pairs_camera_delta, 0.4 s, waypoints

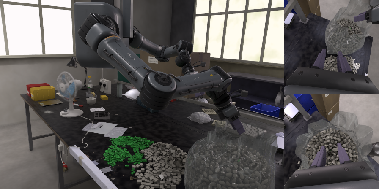R 411 144 950, 54 81 22, 4 24 -97, 38. L 309 -4 1194, 40 90 -16, -66 16 -73, 38. Base. Camera 697, 3 -97 -24

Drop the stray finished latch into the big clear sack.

R: position x=-90 y=-58 z=-20 rotation rx=+0.0 ry=-0.4 rz=+0.0 | L: position x=+0 y=+0 z=+0 rotation rx=+0.3 ry=+0.2 rz=+0.0 | base forward=+0 left=+0 turn_left=+0.0
